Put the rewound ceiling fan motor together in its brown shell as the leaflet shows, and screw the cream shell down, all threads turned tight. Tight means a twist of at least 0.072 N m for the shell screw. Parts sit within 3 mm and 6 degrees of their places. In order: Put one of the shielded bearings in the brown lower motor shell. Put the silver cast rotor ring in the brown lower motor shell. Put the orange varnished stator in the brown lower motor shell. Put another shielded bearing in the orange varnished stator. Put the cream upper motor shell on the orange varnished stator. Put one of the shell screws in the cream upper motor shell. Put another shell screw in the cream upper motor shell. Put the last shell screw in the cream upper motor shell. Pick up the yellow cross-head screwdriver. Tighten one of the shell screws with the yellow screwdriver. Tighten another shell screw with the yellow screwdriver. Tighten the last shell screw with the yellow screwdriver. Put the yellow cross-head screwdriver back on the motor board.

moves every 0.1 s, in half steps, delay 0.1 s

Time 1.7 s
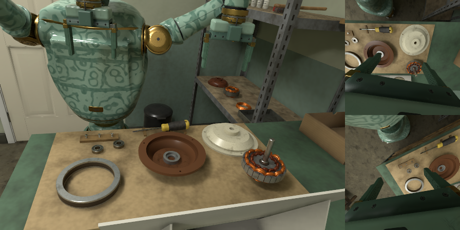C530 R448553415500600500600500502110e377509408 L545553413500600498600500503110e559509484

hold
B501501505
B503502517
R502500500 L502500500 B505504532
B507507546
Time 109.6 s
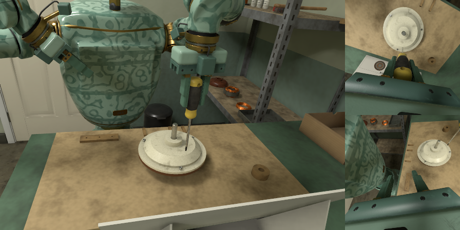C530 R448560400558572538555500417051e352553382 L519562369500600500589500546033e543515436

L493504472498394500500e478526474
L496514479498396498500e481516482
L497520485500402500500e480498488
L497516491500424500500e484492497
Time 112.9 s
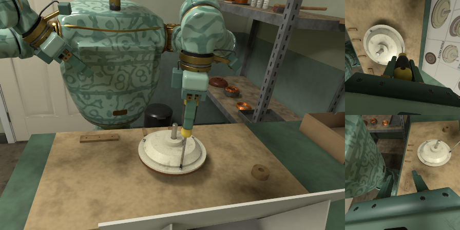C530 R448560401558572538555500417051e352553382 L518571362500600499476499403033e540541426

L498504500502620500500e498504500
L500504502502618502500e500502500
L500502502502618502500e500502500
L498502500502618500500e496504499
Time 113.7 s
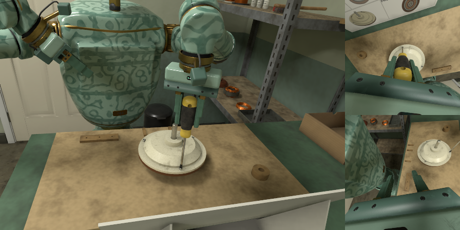C530 R448560400558572538555500417051e352553382 L517571361500600499411500545033e539542425

L500502502502614500500
L500502502502590500500
L500502502500564500500
L500502502500534500500
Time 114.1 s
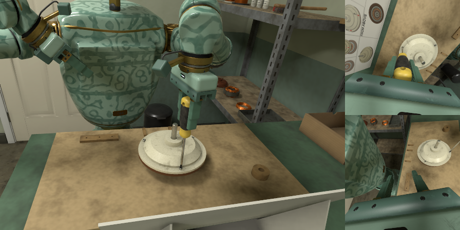C530 R448560400558572538555500417051e352553381 L517571361500600500466500594033e538546424

hold
hold
hold
L500494502500504500500
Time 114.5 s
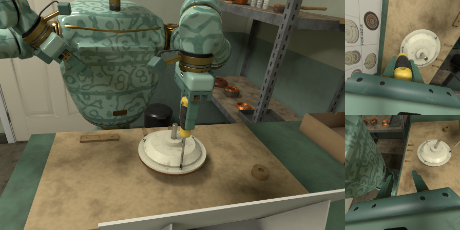C530 R448560401558572538555500417051e352553381 L517571361500600500474500597033e537546424

L500488502500500500500
L500488502500458500500
L500494502500410500500
L502498500500392500500
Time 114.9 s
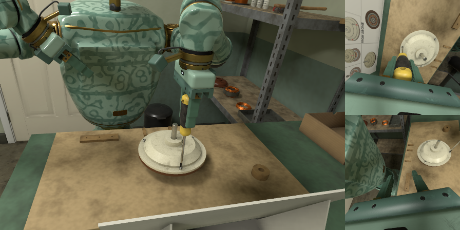C530 R448560401558572538555500417051e352553381 L517569361500600500454500589033e538542425

L502498500500388500500
L502498502500390500500
L502498502498388498500
L502498502498390498500
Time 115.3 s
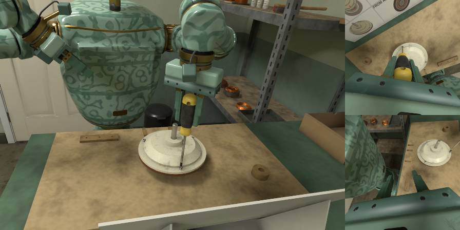C530 R448560400558572538555500417051e352553381 L517569361500600500403500523033e540536426

L500498502500390500500
L499498504500388500500
L499496504498390500500
L499496504498390500500
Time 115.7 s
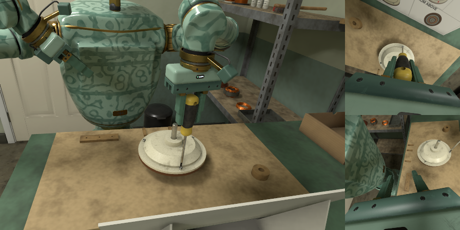C530 R448560400558572538555500417051e352553381 L517569361500600500419500441033e541530428

L502498502500388500500
L500498502500388500500
L500498502500390498500
L499498504500388498500
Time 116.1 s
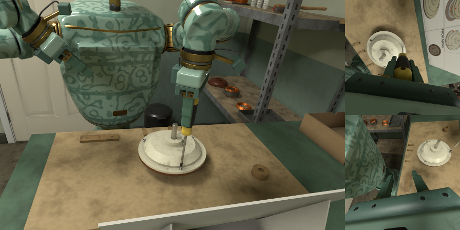C530 R448560400558572538555500417051e352553381 L517569362500600500481500402033e540526429

L498498502500388500500e493486503
L498498502500388500500e496494501
L498498502500388500500e498500500
L498498502498390500500e504504501
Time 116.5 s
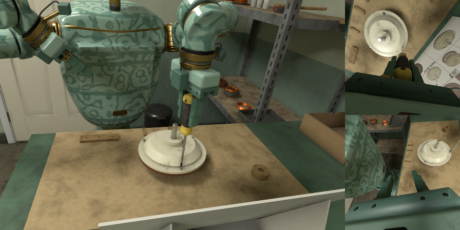C530 R448560400558572538555500417051e352553382 L517569362500600500570500429033e539522430

L498498502498390498500e500500500
L500498500500390500500e498500500
L498498500500390500500e496502497
L498500500500388500500e498502500
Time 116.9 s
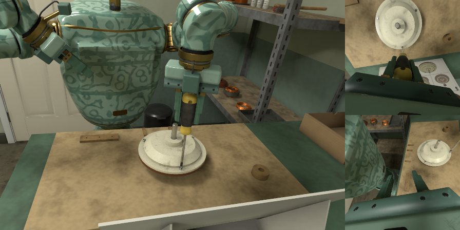C530 R448560400558572538555500417051e352553381 L517569362500600500600500506033e539523430

L500498500498388500500e502500502
L500496500498388500500e502502500
L500498502500388500500e500502500
L500500500500390500500
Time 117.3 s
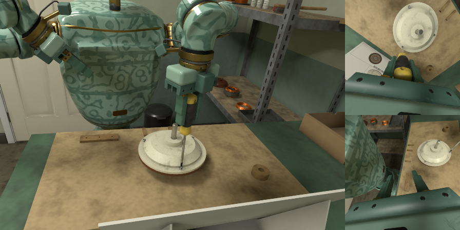C530 R448560401558572538555500417051e352553381 L517569361500600500568500573033e539523430

L500498500500390498500
L500498502500388498500
L502498500498392500500
L502504500498420500500
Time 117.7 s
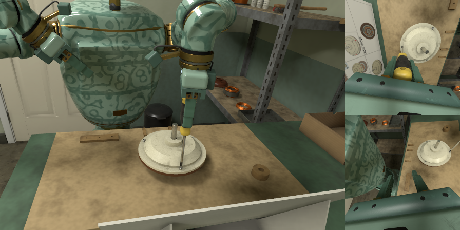C530 R448560400558572538555500417051e352553382 L517569361500600500480500598033e536518431

L500508502500454500500e491488503
L500508502500492500500e493490503
L499506504502528498500e499504496
L500506502502572498500
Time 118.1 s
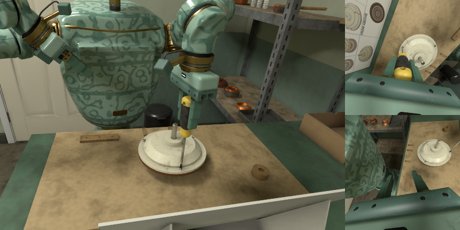C530 R448560401558572538555500417051e352553381 L517570361499600499453500588033e535516431

L499504504502604500500
Re498500500 L501504504502616500500e522540492
L502504502502620500500
L502504502504618503500
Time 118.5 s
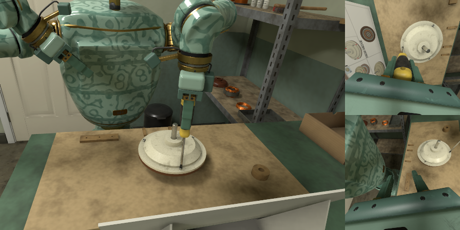C530 R448560401558572538555500417051e352552382 L516571361501600499520501598033e538521430

L502504502502618500500
L501504504502620500500
L502504502502620500500
L502504502502618502500
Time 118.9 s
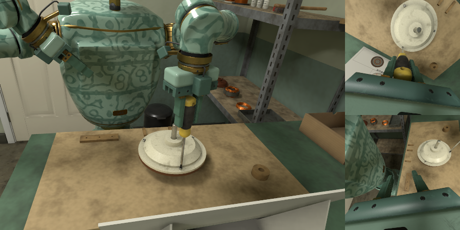C530 R448560401558572538555500417051e352552382 L517571362500600499589500545033e541528429

L502504502502618502500
L502504502502620500500
L502504502502618500500
L502504502502618502500
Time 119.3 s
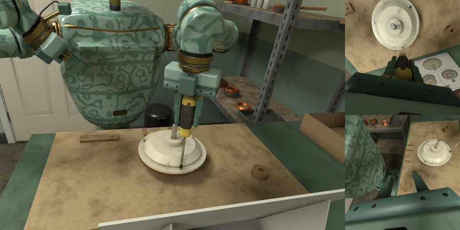C530 R448560400558572538555500417051e352552382 L517571362500600499591499458033e541535427

L502504502502620502500
L502502502502618500500
L500502500502618500500e494514497
L500502500502620500500e496502497
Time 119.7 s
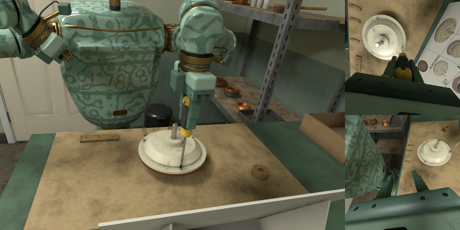C530 R448560400558572538555500417051e352552382 L517571362500600499525499403033e541541426

L502502500502618502500e500502500
L502502500502618502500e500504500
L500502502502620500500e500502500
L500502502500618500500e500502498
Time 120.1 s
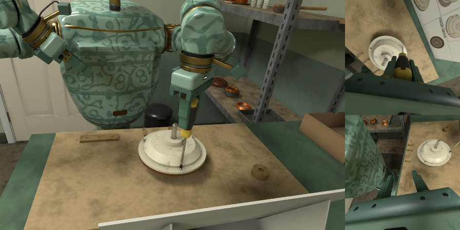C530 R448560400558572538555500417051e352552382 L518571361500600500439500421033e540541426

L500502500502616500500e498502500
L500502500502616500500e496498497
L500502502502614500500e498500500
L500502502502586500500
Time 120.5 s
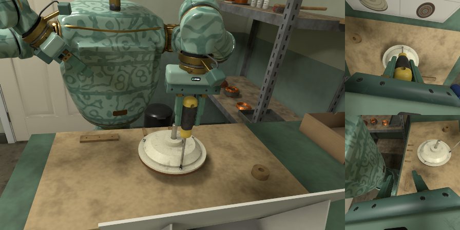C530 R448560401558572538555500417051e352552382 L517571361500600499400500509033e540541425

L500502502502552500500e500498500
L500502502502526500500
hold
hold
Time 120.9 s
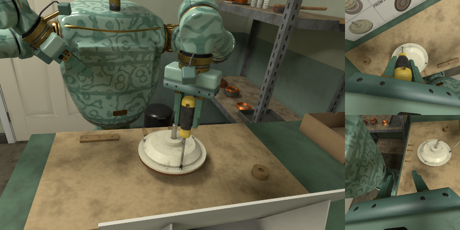C530 R448560400558572538555500417051e352553382 L517571361500600499409501542033e540541425

L502502502
hold
L502494502502504500500
L502488502502498500500
L500488502500456500500
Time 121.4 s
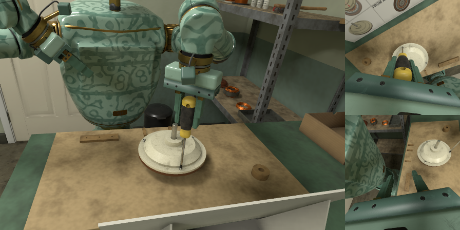C530 R448560400558572538555500417051e352553382 L517571361500600500410500544033e540541425

L500494502498408500500
L502498502500388500500
L502498502500386500500
L502498502500384500500
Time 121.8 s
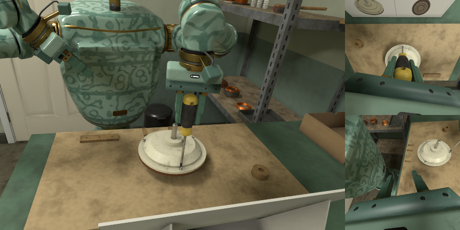C530 R448560400558572538555500417051e352553382 L517570361500600500403500477033e541534427

L499498504500384500500
L499498504498386498500
L500498502498386498500
L500498502500384500500e494468509
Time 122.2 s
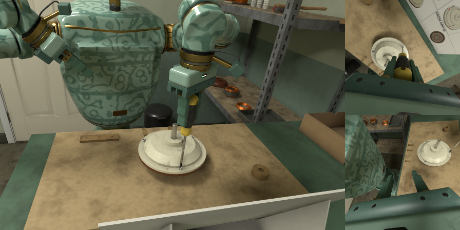C530 R448560400558572538555500417051e352553382 L517570362500600500456500410033e541528429

L500498502500384500500
L500496502500384500500
L499498504500384500500e495484503
L498498502500386500500e498496502
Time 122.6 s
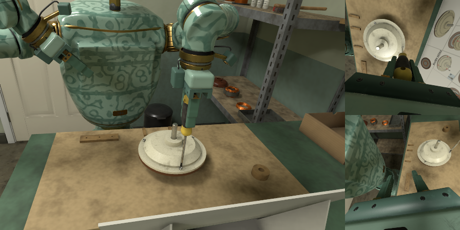C530 R448560400558572538555500417051e352553382 L517569362500600500532500405033e539523430

L498498502500386500500e498502498
L498498502500384498500e498502500
L498498502500384498500e498502500
L498498500498384500500e500500500
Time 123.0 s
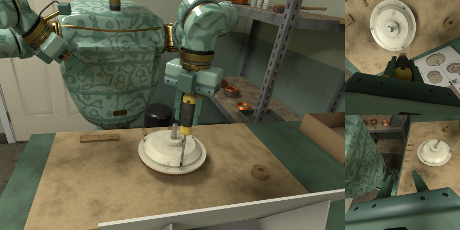C530 R448560400558572538555500417051e352552382 L517569362500600500597500476033e539523430

L500500500498386500500e502500500
L500498500500386500500e498500500
L498498500500384500500e496500499
L498498500498384498500e498498502
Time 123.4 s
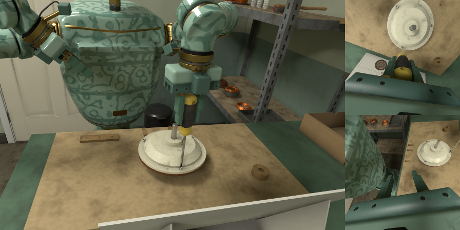C530 R448560400558572538555500417051e352553382 L517569362500600500580500560033e539523430

L500498500498390498500e500504500
L502502500500418500500
L500510502500452502500
L500510502500492500500
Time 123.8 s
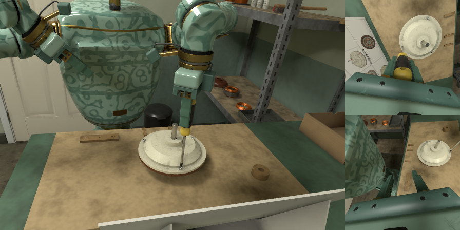C530 R448560400558572538555500417051e352552382 L517570361500600500522500598033e539523430

L500506502500530500500
L500506502502570500500
L500504502502602500500
L499504504502616500500
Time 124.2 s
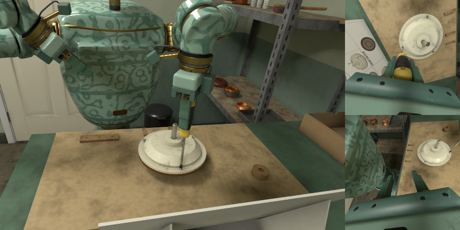C530 R448560401558572538555500417051e352552382 L517571361500600500553500585033e540526429

L501504504502620502500
L502504502502618502500
L502504502502618502500
L500504502502620500500
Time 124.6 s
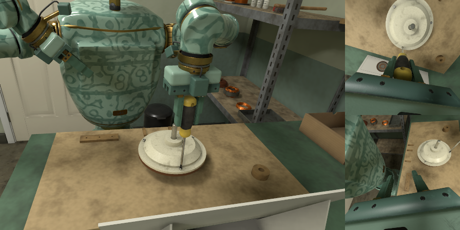C530 R448560401558572538555500417051e352552382 L517571362500600500599500512033e541533428

L500504502502618500500
L502504502502618502500
L502504502502620502500
L500504502502620502500
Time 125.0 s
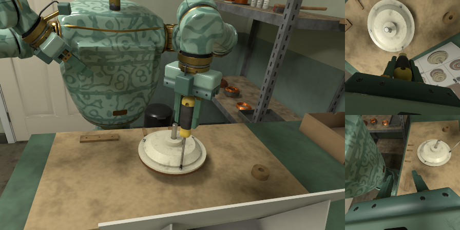C530 R448560400558572538555500417051e352552382 L517571362500600500579500439033e541537427

L500504502502620500500e496524497
L500504502502620500500e498510498
L502504502502618502500e502506500
L502504500502618502500e500502498
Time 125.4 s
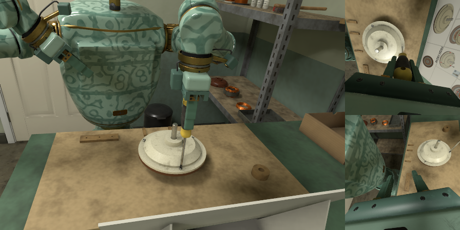C530 R448560401558572538555500417051e352553382 L517571362501600499501499400033e540541426

L500504500502620500500e498502500
L498504500502618500500e496502499
L500504500502620500500e498502500
L500502502502620500500e498502498
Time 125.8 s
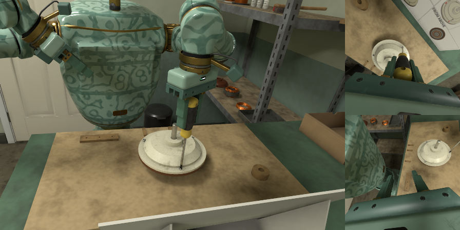C530 R448560401558572538555500417051e352552382 L517571361500600499416500446033e540542426

L500502502502616500500e498500498
L500502502502608500500e498502500
L500502502502594500500e498498500
L500502502502558500500
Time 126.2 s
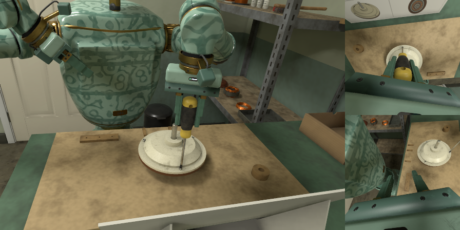C530 R448560401558572538555500417051e352552382 L517571361500600499404500527033e540542426

hold
hold
L500502502
hold
L500496502502504500500
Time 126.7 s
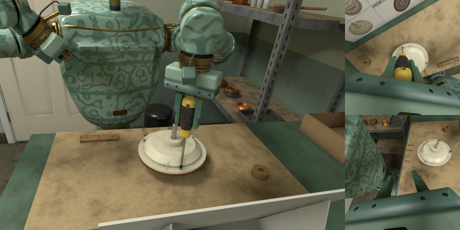C530 R448560401558572538555500417051e352552382 L517571361500600499409500543033e540542425

L500488502502498500500
L500488502500456500500
L500492502500408498500
L502498502500388500500
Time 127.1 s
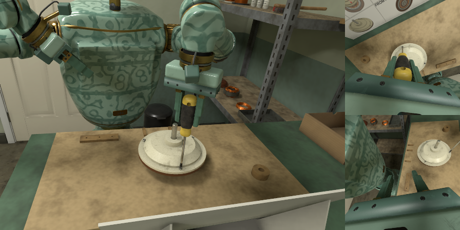C530 R448560401558572538555500417051e352552382 L517570361500600500402500521033e540538426

L502498502498384500500
L501498504500386500500
L500498502500386500500
L500498502500386500500
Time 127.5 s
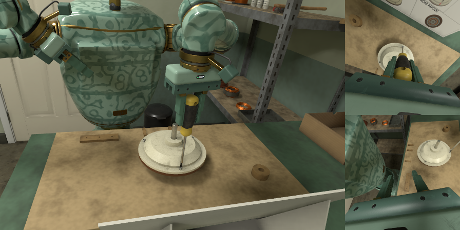C530 R448560400558572538555500417051e352552382 L517570361500600500416500446033e541533427

L500498502500386498500
L500498502500384498500e494466511
L499498504498386500500
L499496504498386500500
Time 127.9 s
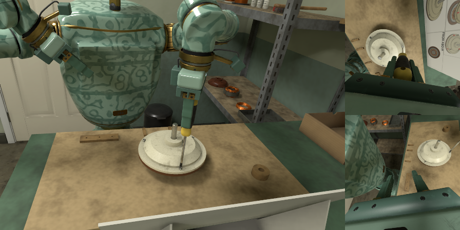C530 R448560400558572538555500417051e352553382 L517570362500600500500500400033e540525430

L500496502500384500500e493486503
L498498502500386500500e496496499
L498500502500386500500e498498500
L500498502500386500500e498500498
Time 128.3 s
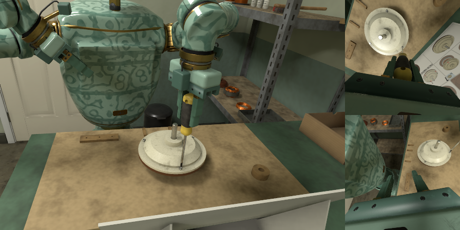C530 R448560400558572538555500417051e352553382 L517570362500600500577500436033e539523430

L498498500500384500500e498506498
L498498500500384500500e498504498
L498498502500386498500e498500502
L500498502500384498500e498500500
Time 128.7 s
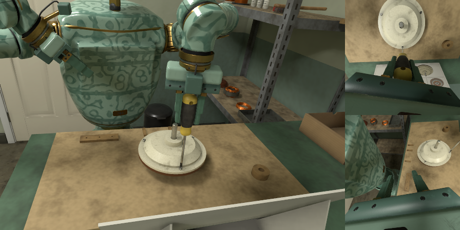C530 R448560400558572538555500417051e352553382 L517569362500600500598500519033e539523430

L500500500498384500500e500500498
L500500500498384500500e500500498
L500498500498390500500
L500504500500418500500
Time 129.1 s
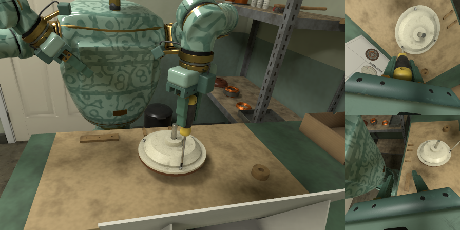C530 R448560400558572538555500417051e352552382 L517570361500600500547500588033e539522430

L500508502500452500500
L500508502500492500500
L500506502500530500500
L500508502502572500500
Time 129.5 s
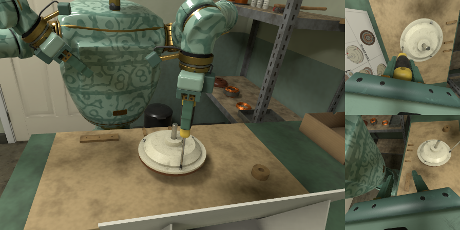C530 R448560401558572538555500417051e352552382 L517571361500600499524501597033e539522430

L500506502502604500500
L500506502502616500500
L502504502502618500500
L502504502502618502500
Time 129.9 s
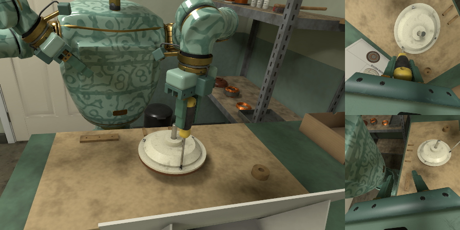C530 R448560401558572538555500417051e352552382 L517571361500600500578500563033e540526429

L502504502502620502500
L502504502500620500500
L502504502500618500500
L502504502502618502500
